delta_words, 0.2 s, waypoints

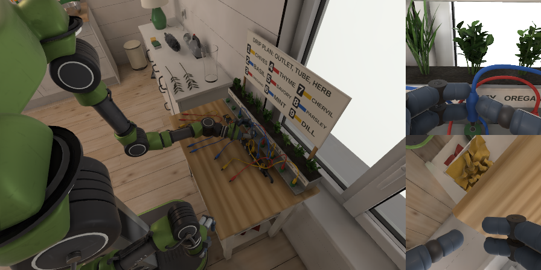R -42 767 177, 33 87 37, 20 -45 87, 18, tips 0 -18 129, 12 17 130, -12 17 131. L 192 746 662, 92 11 37, 36 8 -93, 4, tips 0 11 126, 12 -11 130, -12 -11 130. Base. Camera 1608, -7 77 64, 100 9 0

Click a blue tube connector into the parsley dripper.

Rt500500500i500500500m500499500 L left 7 down 15 near 3 tipaway 0 close 4t500486490i500513492m500513492 B500500500
